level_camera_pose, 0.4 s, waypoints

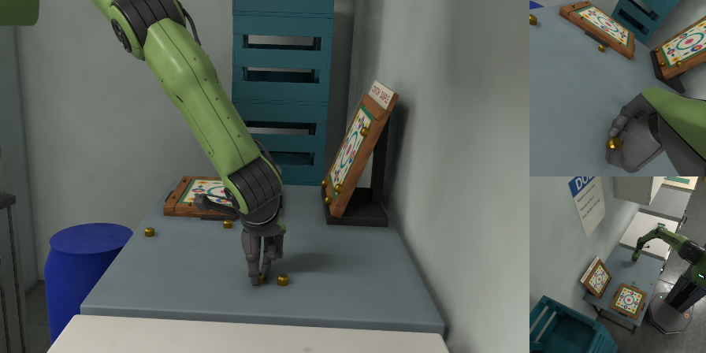R 1 427 868, 0 100 0, 24 0 97, 14, tips 16 31 124, 24 59 125, 6 60 125, -10 40 63. Base. Camera 1283, 1 27 96, 100 -3 0
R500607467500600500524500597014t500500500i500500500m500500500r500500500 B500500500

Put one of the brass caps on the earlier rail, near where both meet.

R501601467494600501521500598000t501507498i499495499m500495498r500501496
